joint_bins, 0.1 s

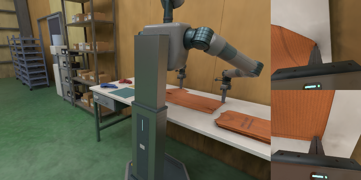R joints 58 34 -82 80 -114 75 -45, 636 -242 815, 0 0 -100, 100 2 0, 1. L joints 70 21 -99 42 89 -65 -66, 752 269 815, 0 0 -100, 100 2 0, 0. Torso joints 850. Base. Camera -894 -689 1356, 65 70 -30, 73 -69 -1

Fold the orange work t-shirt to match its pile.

129 129 128 130 128 129 129 11 130 131 128 135 127 127 132 0 128 128 128 128
